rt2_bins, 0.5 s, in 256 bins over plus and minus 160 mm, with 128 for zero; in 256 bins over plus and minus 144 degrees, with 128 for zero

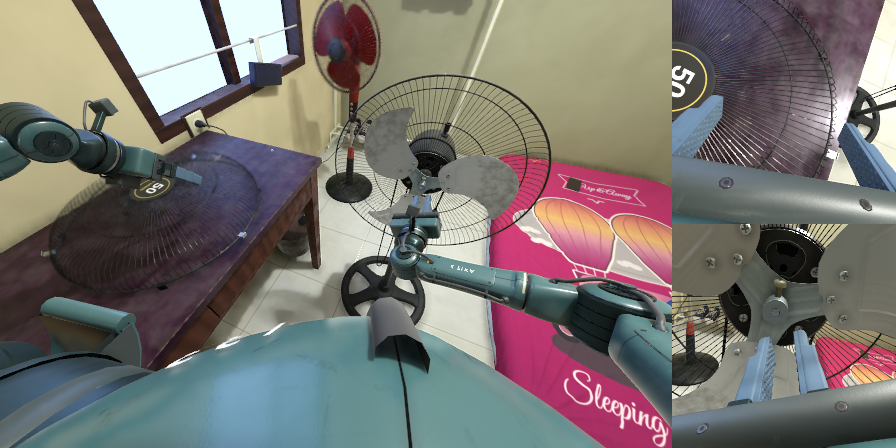R 601 -124 822, 98 -20 3, -20 -88 44, 20. L 439 458 932, 61 -2 -79, 1 -100 4, 110. Base. Head 11 49. Camera 106 16 1245, 65 13 -75, 20 -98 0

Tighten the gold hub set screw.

0 127 123 128 118 130 128 209 128 128 128 128 128 128 1 128 128 128 128 128
